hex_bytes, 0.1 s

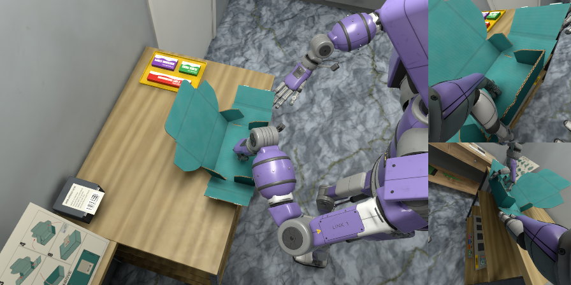R 292 1111 801, 1 100 2, -81 2 -59, 29, tips 55 104 75, 27 144 96, 5 152 103, -18 144 97. L 117 1102 519, 27 94 -21, 73 -34 -60, 79, tips 16 4 124, 23 -90 126, 6 -91 125, -10 -41 63. Base. Camera 1994, -1 88 47, 100 2 0

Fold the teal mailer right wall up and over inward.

8098767A27F6816785B13800800800800800800800800800800800800800800800800800800545800800800800800800800800800800800800800800800
